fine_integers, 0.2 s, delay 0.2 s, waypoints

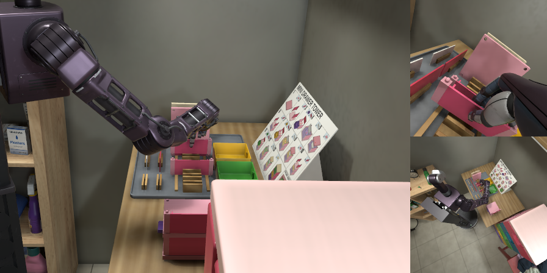R 534 -3 863, -7 15 -99, 49 87 10, 0, tips 13 33 105, 21 44 106, 6 45 106, -9 33 52, -18 33 46. Base. Camera -201 -1174 1525, 51 75 -42, 84 -54 5
53356,-278,86310,-7563,-29297,-2004,0,1276,3321,10526,2074,4433,10551,610,4479,10593,-853,3349,5183,-1779,3329,4613,0,0,0

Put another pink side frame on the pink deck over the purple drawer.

49778,-5586,91840,-7547,-29280,-2007,0,1380,4387,10193,1922,3912,10360,527,3917,10334,-848,3440,4873,-1800,3431,4411,7,-35,-8
